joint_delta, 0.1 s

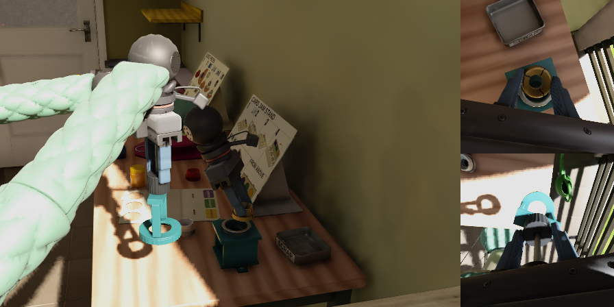R joints 106 73 -77 116 -73 113 -143, 598 -443 280, 0 0 -100, 17 -98 0, 42. L joints 98 -3 -89 77 -102 71 44, 811 -373 135, 37 -30 -88, -63 -78 0, 41. Torso joints 477. Camera 407 -1232 637, 37 86 -37, 92 -38 3

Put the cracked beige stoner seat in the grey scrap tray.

R500500500499500501500490 L498476497434500500492492
